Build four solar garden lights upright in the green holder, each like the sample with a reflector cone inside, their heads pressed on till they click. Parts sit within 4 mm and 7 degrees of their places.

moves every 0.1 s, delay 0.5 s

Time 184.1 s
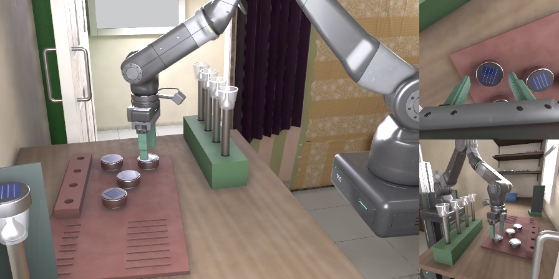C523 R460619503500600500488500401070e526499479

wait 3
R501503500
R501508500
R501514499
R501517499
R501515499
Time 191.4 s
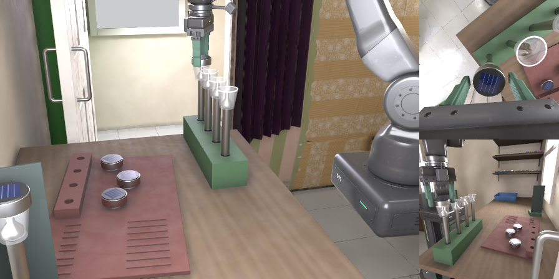C523 R493571553501600500475500403070e558477497

R500476497
R496475489
R490481478
R483493467
R478505459
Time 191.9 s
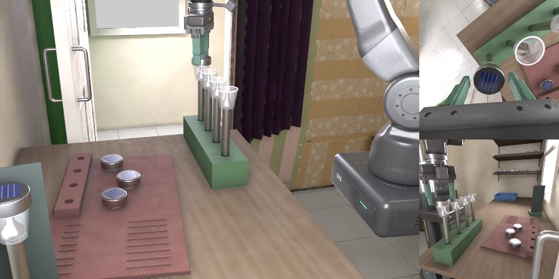C523 R493568553501600500475500403070e559476497

R476515456500499501500
R477519455
R478522456
R478524457
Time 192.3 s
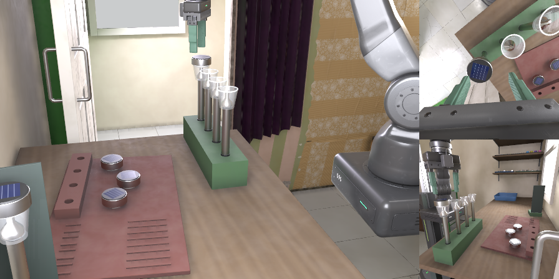C523 R488560544501600500475500403070e559474492

R478527458500499500500
R479528459
R479530460
R480530461
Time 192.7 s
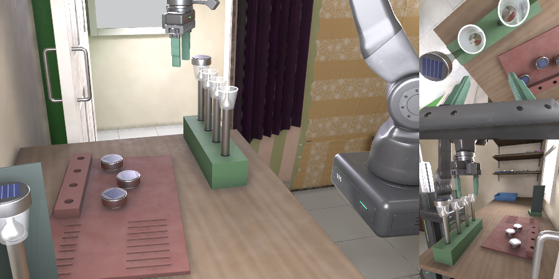C523 R478568526500600500475500403070e554476485

R480532461499499501500
R481533462
R481535464
R482537465
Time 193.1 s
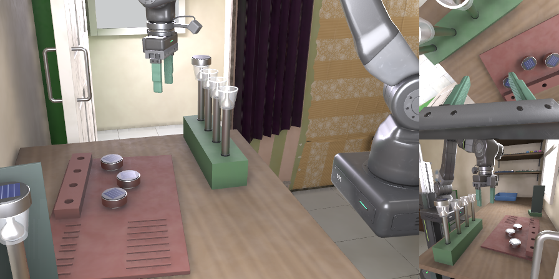C523 R469579510501600501476501403070e547479480

R484539468500499501500
R486539472
R490536480
R493530487
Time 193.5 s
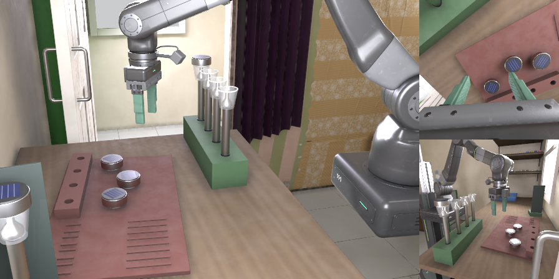C523 R459595492501600500477500403070e535488472

R497519494
R500510497
hold
R501500500
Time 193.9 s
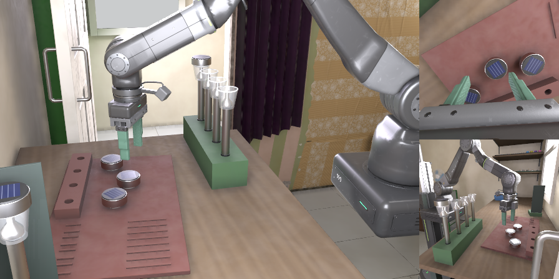C523 R453611481500600500478500402070e527496467

hold
hold
R501503500
R501507500
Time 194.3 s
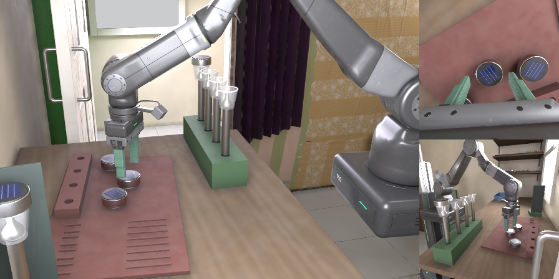C523 R451618478500600500478500402070e523502465

R501513499
R500517499
R501516500
R500510500
R501504500
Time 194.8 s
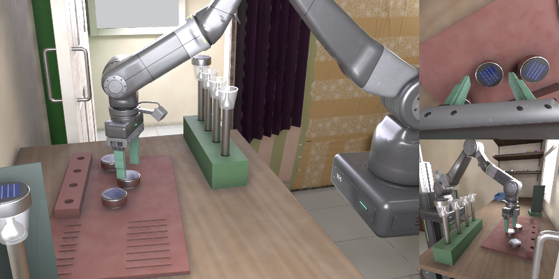C523 R451620479500600500478500402070e522503465

hold
hold
R501499500500500500471
hold
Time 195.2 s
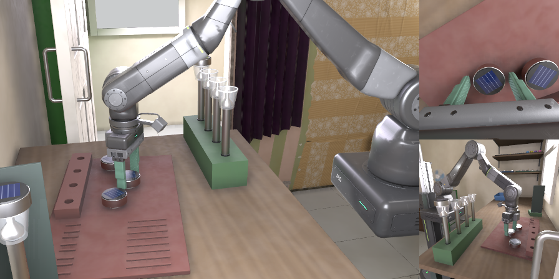C523 R451626478500600500478500402070e520506465

hold
hold
hold
hold
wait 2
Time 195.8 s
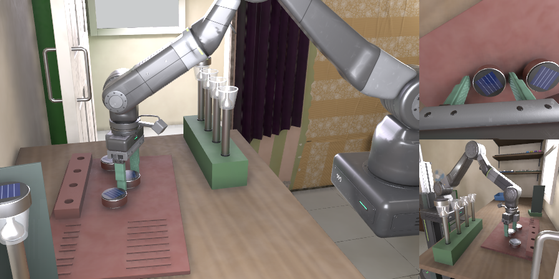C523 R451627478500600500478500402070e519507465

R501497499
R501493500
R502485501
R504477503
R509469510
R516465518500501500500
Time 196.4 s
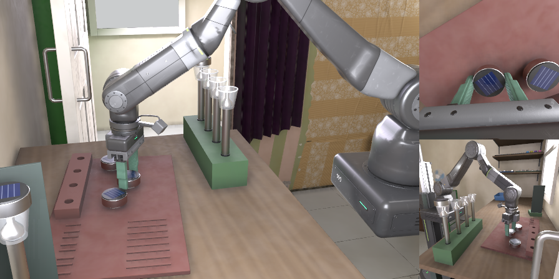C523 R451627478500600500478500402054e520507465

R521462524500502500500
R524460526500503499500
R525460528500504499500
R526461528500504500500
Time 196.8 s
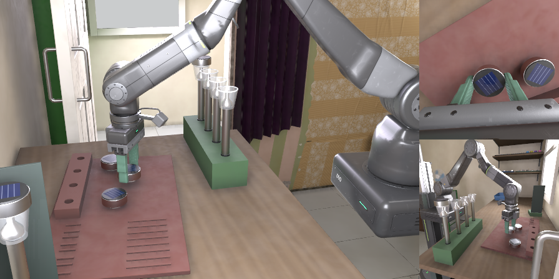C523 R452619479500600500478500402054e524501466

R526461529501503500500
R527461529501503500500
R527463530500503499500
R528463530500503499500
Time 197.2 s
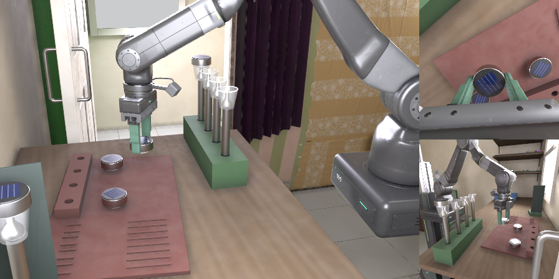C523 R461603490500600500475500403054e535488472

R528464531500503500500
R528465531500504500500
R529467532500504499500
R530469533501503499500
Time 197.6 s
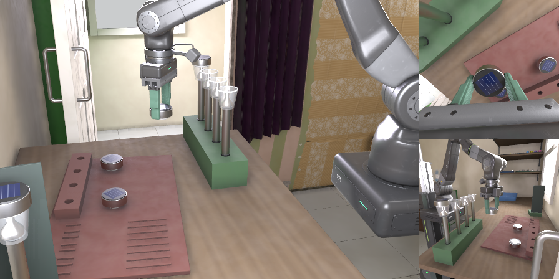C523 R472586502499600500470500405054e549478477

R529474532501502500500
R528482529500502500500
R522496523
R514507515
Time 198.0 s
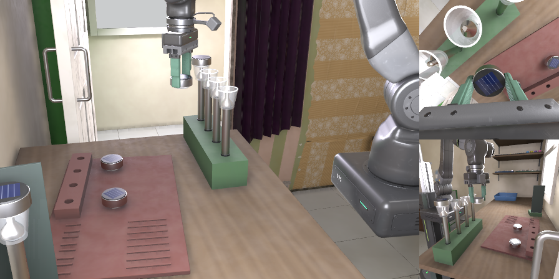C523 R484571516500600499465499406054e561471481

R507510507
R503507502501501500500
hold
hold
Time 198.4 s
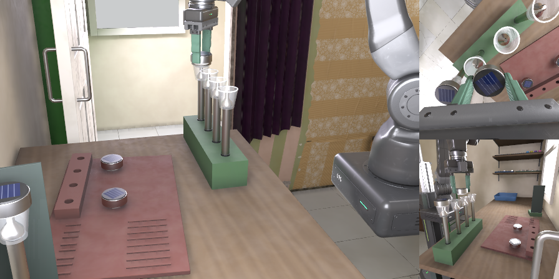C523 R496562529500600500462499408054e569468484

hold
R500504498
R501509498
R501510498
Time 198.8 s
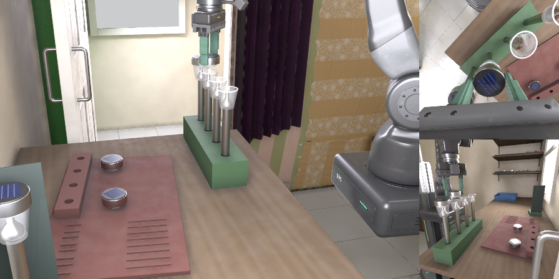C523 R499566533500600500461500408054e569468485

R501509499
R501510499
R501510499
R501510499
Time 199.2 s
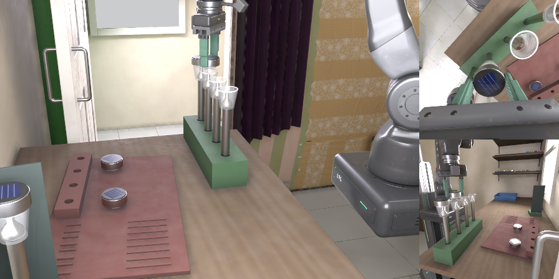C523 R499568532500600500461500408054e568469485

R501512499
hold
hold
R501506499
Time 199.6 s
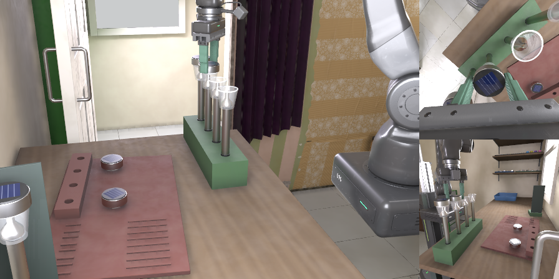C523 R499571532500600500461500408054e567469486

R501501499
R501497499
R501493499
R501493499
R501496499
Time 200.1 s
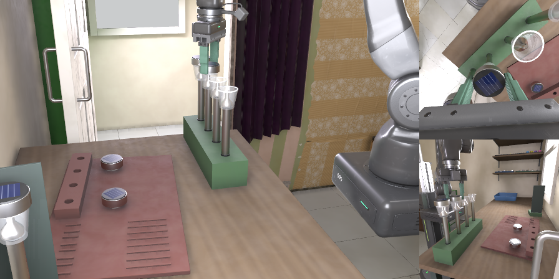C523 R499571532499600501461500408054e567469486

hold
hold
R501502500
R501505500500500500516
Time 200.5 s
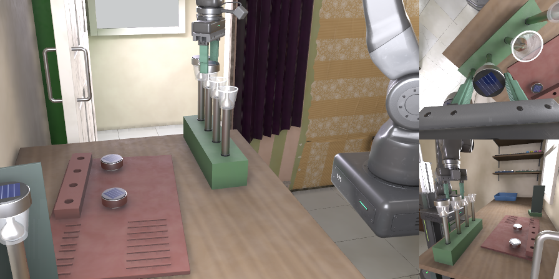C523 R499570532500600500461500408054e567469485

R501504499
hold
hold
hold
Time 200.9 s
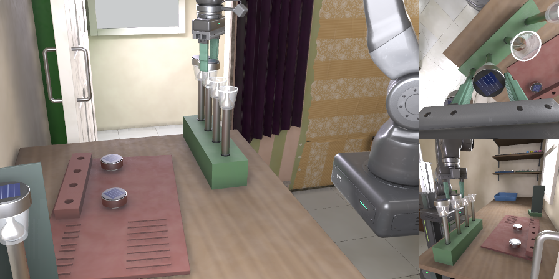C523 R499569532500600500461500408054e567469485

hold
hold
hold
R501497499
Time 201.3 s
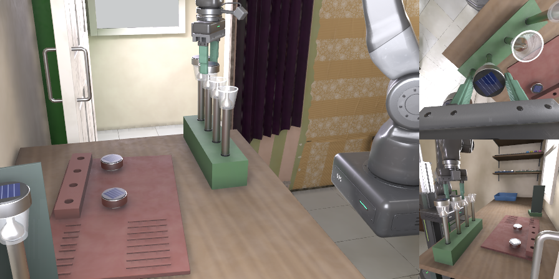C523 R499571532500600500461500408070e567469486

R501492499
R501483499
R499476499
R492475494500499500500
R481481489
R470495484500497500500
R462509480500496500500
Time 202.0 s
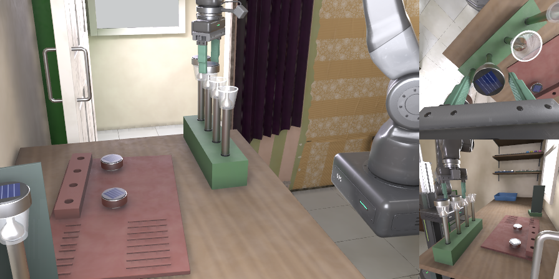C523 R499569532500600500461500408070e568469485

R459520478500495500500
R459525478500494501500
R460529479500494501500
R461531479500495501500
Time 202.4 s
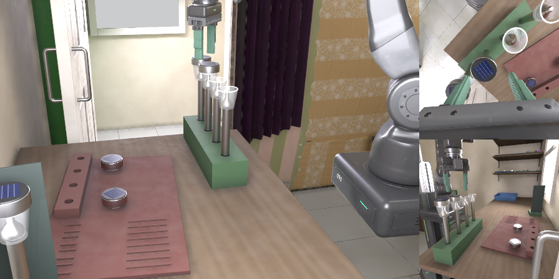C523 R493560529500600500462500407070e565470484

R462533480500495500500
R464534480500494500500
R465535481500494501500
R467536482500495501500
